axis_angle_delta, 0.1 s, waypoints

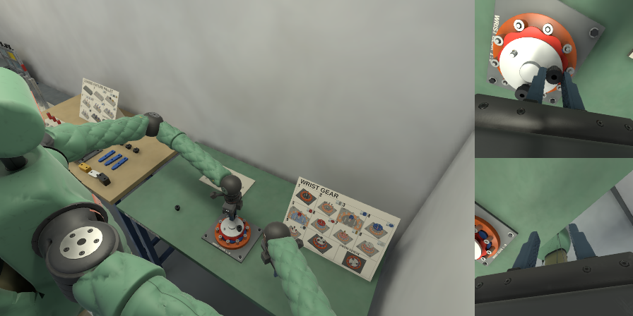R 529 -398 182, 0 0 -100, -33 -94 0, 48. L 618 -83 101, 0 0 -100, 92 40 0, 25. Base. Camera 122 -678 1159, 50 55 -67, 73 -69 -3

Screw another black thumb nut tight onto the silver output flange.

right position: 0.0 0.0 0.0; rotation: -0.28 -0.34 0.90 0.9
left position: 0.0 0.1 0.0; rotation: 0.00 0.00 -1.00 29.0; gripper: 0.0
base: 0.0 0.0 0.0
